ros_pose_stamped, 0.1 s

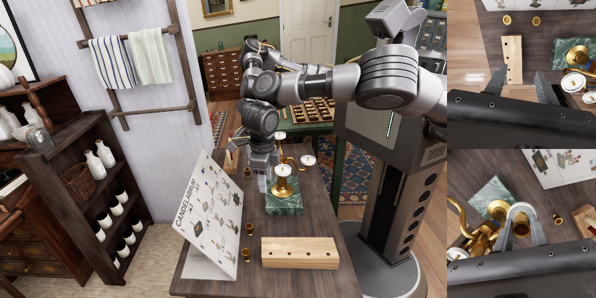R 505 -180 232, -3 1 -100, 64 -77 -3, 28. L 582 68 309, -1 -1 -100, -66 -75 1, 49. Base. Camera 820 581 780, -21 -83 -51, -93 33 -15
right_pose: {position: {x: 0.5053, y: -0.1803, z: 0.2322}, orientation: {x: -0.939, y: -0.342, z: 0.010, w: 0.011}}
right_gripper: {position: 0.0277}
left_pose: {position: {x: 0.5823, y: 0.0683, z: 0.3095}, orientation: {x: 0.936, y: -0.351, z: -0.002, w: 0.007}}
left_gripper: {position: 0.0489}
base: {forward: 0.0000, left: 0.0000, turn_left: 0.000}

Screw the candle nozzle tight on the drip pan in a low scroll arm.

right_pose: {position: {x: 0.5046, y: -0.1802, z: 0.2320}, orientation: {x: -0.997, y: -0.070, z: 0.014, w: 0.008}}
right_gripper: {position: 0.0167}
left_pose: {position: {x: 0.5822, y: 0.0680, z: 0.3095}, orientation: {x: 0.936, y: -0.351, z: -0.002, w: 0.007}}
base: {forward: -0.0001, left: 0.0000, turn_left: 0.000}
